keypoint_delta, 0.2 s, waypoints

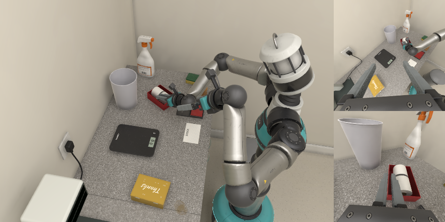R -32 1064 1111, -61 46 65, 72 -1 69, 9. L 87 725 721, -47 68 56, 81 9 58, 80. Camera 1152, 0 73 69, 100 -1 0

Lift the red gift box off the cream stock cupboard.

R496517503497502495503502501 L500500500
